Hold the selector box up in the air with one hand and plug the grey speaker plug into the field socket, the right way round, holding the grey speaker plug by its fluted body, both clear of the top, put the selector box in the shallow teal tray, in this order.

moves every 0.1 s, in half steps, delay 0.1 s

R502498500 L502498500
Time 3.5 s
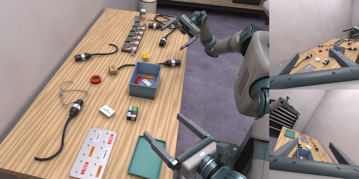C542 R544649508434507425430457557128e633710587 L521645367442507581582502558128e601714309

B499503497
B497510488
B495521475
B492532464
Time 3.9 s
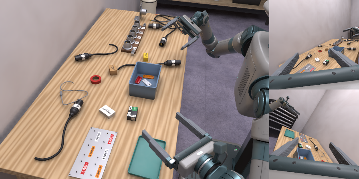C542 R546649509432507427432457559128e636710585 L519645369444507583583502556128e599714308

B490541454
B489548444
B488555436
B487560431
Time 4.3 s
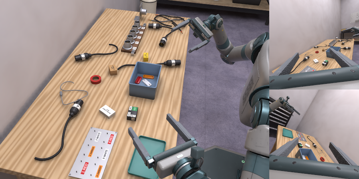C542 R557648504422507438441457568128e655710568 L509645369457507590591502542128e581714299

B486563427
B486564425
B487564426
B487562429
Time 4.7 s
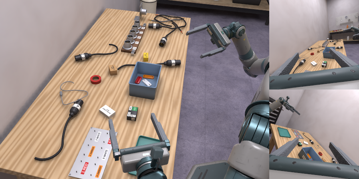C542 R572648494410507457458457580128e681710536 L495645374479507597598502521128e550714289

B487557434
B488551440
B490544448
B492536458
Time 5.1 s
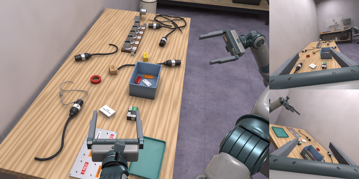C542 R582648483403507475475457586128e699710501 L483645380498507600600502502128e519714286

B494526469
B496516481
hold
hold
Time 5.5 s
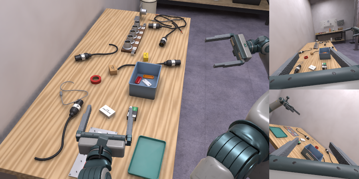C542 R585648478402507483482457588128e704710483 L478645384507507600600502493128e504714288

hold
hold
hold
hold
